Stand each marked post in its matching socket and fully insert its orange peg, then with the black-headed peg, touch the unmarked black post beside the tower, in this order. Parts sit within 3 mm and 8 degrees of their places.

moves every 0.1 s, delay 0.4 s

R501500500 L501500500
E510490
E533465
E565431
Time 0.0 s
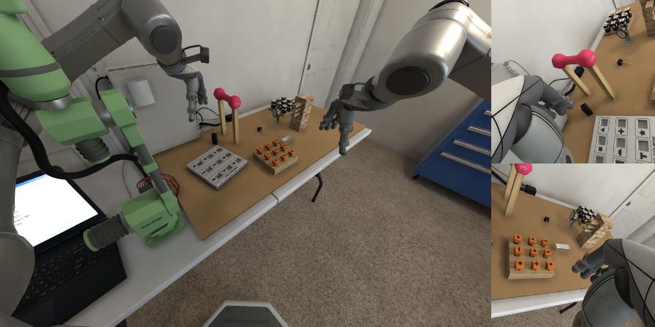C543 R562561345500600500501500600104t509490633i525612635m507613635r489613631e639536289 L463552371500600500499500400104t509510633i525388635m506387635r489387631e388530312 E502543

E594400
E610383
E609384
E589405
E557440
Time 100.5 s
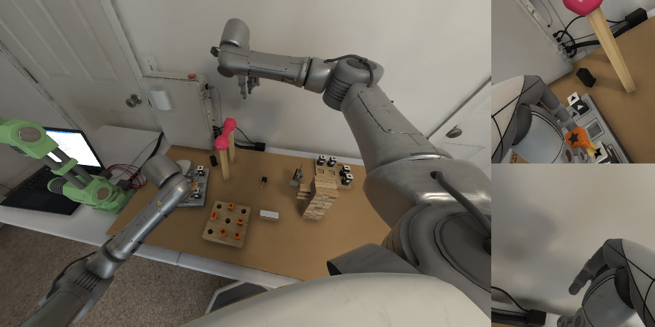C548 R504575420499600500548501588018t515527634i516574635m507547580r489544571e565537349 L445634345500600500504500400010t516468634i517433635m507451568r489454560e400622254 E482548

R562514488499496500500e552501474 Lt502481494
R560517486499495500500e549498471 Lt502481494
R559520485500495500500 Lt502481494
R558522484500495500500 Lt502481494
R557524484500495500500 Lt502481494
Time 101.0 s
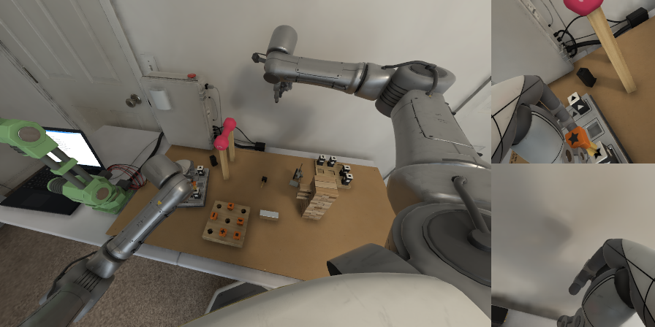C548 R538579417499600501544500590018t515527634i516574635m507547580r489544571e596538340 L445634345500600500505500400010t516468634i517433635m507451568r489454560e400622254 E482548

R556527484500495500500 Lt502481494
R554529483500495500500
R553531483500495500500
R551534483500495500500
R549537484500495500500
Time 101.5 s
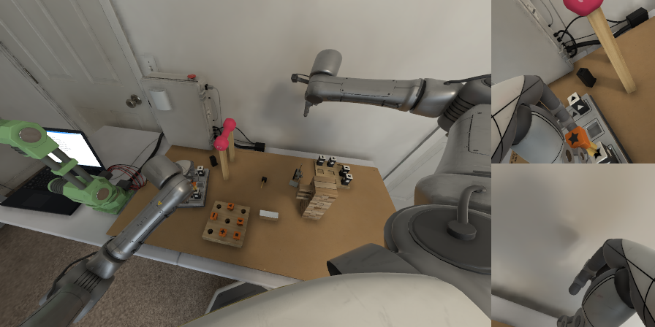C548 R569592410500600500536500593018t515527634i516574635m507547580r489544571e621537322 L445635345500600500505500400010t516468634i517433635m507451568r489454560e400622254 E482548

R546540485500495500500
R543544486500495500500
R539548487501496500500e506507491
R534551489501496500500
R525550491
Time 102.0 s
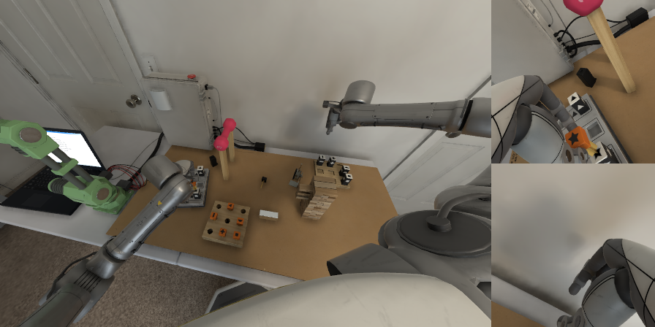C548 R597610403500600500526500596018t515527634i516574635m507547580r489544571e635535305 L444635345500600500505500400010t516468634i517433635m507451568r489454560e400622254 E482548

R516548493500498500500
R508537497
R502525498
R499512498
hold
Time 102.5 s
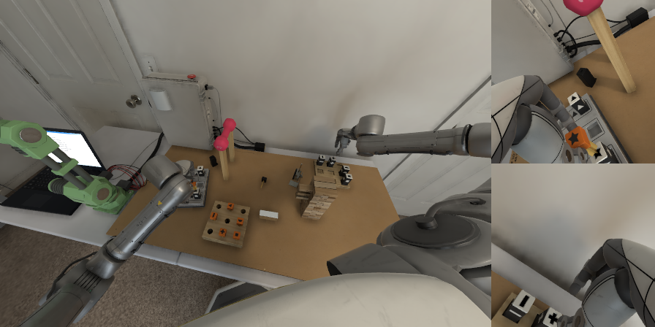C548 R614637398500600500520500598018t515527634i516574635m507547580r489544571e638540300 L444635345500600500505500400010t516468634i517433635m507451568r489454560e400622254 E482548

L500499498
hold
hold
hold
L499499499
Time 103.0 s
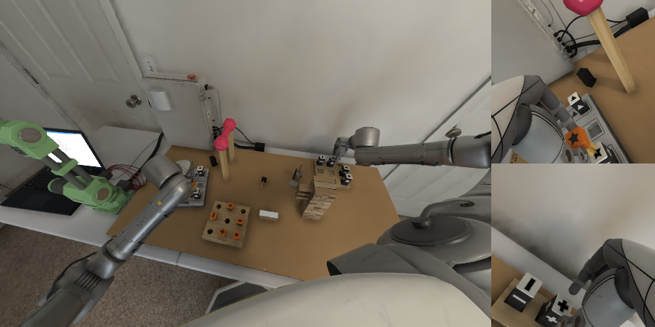C548 R616646397500600500519500598018t515527634i516574635m507547580r489544571e638548301 L444635345500600500505500400010t516468634i517433635m507451568r489454560e400622254 E482548

R498498499 L498499499
hold
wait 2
R500503500 L500503498501498501500
R501508500 L500506498501496501500
R501511500 L501507499
